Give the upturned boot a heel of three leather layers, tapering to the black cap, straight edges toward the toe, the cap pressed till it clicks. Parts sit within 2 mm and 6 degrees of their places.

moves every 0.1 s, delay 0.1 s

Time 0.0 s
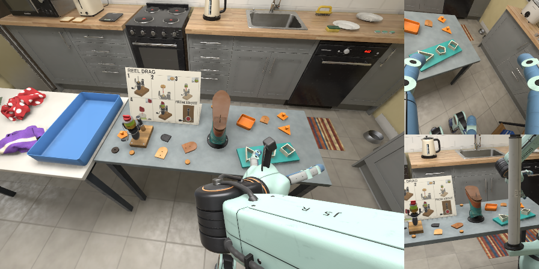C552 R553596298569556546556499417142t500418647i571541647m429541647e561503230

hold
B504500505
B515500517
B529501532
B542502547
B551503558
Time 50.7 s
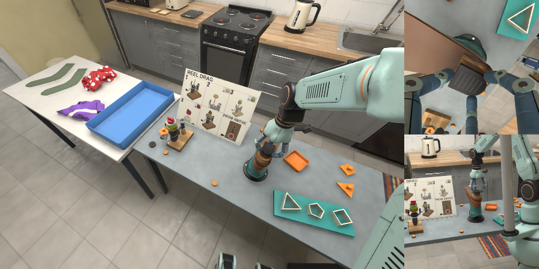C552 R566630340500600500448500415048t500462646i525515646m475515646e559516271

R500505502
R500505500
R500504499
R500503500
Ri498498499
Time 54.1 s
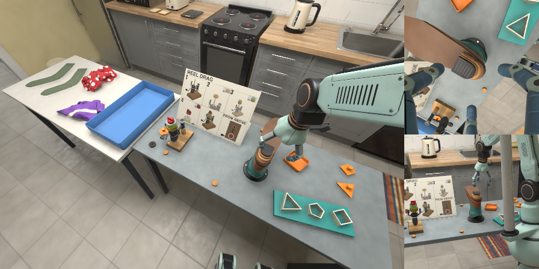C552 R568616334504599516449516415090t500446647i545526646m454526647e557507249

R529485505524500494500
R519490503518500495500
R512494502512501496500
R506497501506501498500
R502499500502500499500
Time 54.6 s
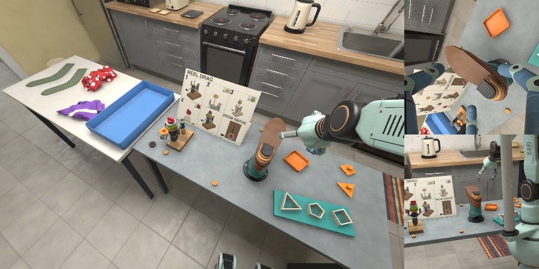C552 R584606338515583554453554430090t500446647i545526646m454526647e556504236

hold
hold
hold
hold
hold
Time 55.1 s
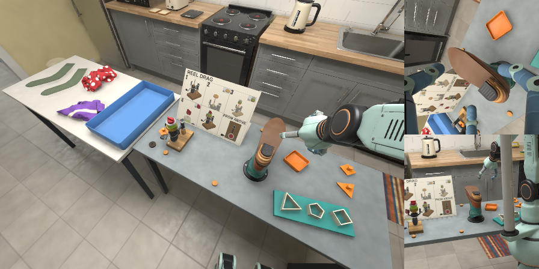C552 R585606338516582555454556431090t500446647i545526646m454526647e555504236

hold
hold
hold
hold
hold
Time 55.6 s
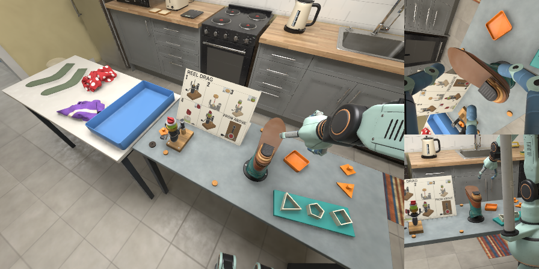C552 R585606338516582555454556431090t500446647i545526646m454526647e555504236

done
